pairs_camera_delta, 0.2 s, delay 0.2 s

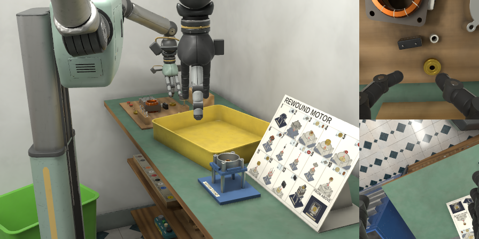R 37 -39 1034, 3 95 32, 0 -32 95, 126, tips 0 -75 145, 23 74 147, 0 74 147, -23 74 147. L -43 -136 2376, 3 95 31, -23 -29 93, 41, tips 0 31 145, 23 -103 129, 0 -28 146, -23 -102 129. Base. Camera 1528, -3 -95 -32

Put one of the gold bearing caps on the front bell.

R: position x=+0 y=+0 z=+0 | L: position x=+10 y=+13 z=+33 rotation rx=+0.7 ry=-0.2 rz=-0.2 grip=+1 thumb thumb_x=+0 thumb_y=+0 thumb_z=+0 index index_x=+0 index_y=+0 index_z=+0 middle middle_x=+0 middle_y=+0 middle_z=+0 ring ring_x=+0 ring_y=+0 ring_z=+0 | base forward=+0 left=+0 turn_left=+0.0
